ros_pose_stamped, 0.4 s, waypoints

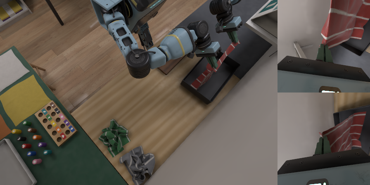R 590 -57 283, 76 5 -64, -64 -3 -77, 2. L 574 146 279, 75 12 -65, -65 5 -76, 2. Base. Camera 607 -602 1004, -23 23 -94, 70 71 0
right_pose: {position: {x: 0.5899, y: -0.0566, z: 0.2827}, orientation: {x: -0.659, y: 0.622, z: -0.288, w: 0.310}}
right_gripper: {position: 0.0025}
left_pose: {position: {x: 0.5739, y: 0.1460, z: 0.2794}, orientation: {x: -0.643, y: 0.639, z: -0.249, w: 0.340}}
left_gripper: {position: 0.0023}
base: {forward: 0.0000, left: 0.0000, turn_left: 0.000}

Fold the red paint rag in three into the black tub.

right_pose: {position: {x: 0.6152, y: -0.0548, z: 0.2555}, orientation: {x: -0.662, y: 0.625, z: -0.280, w: 0.306}}
right_gripper: {position: 0.0000}
left_pose: {position: {x: 0.5993, y: 0.1476, z: 0.2524}, orientation: {x: -0.647, y: 0.645, z: -0.240, w: 0.328}}
left_gripper: {position: 0.0000}
base: {forward: 0.0000, left: -0.0001, turn_left: 0.000}
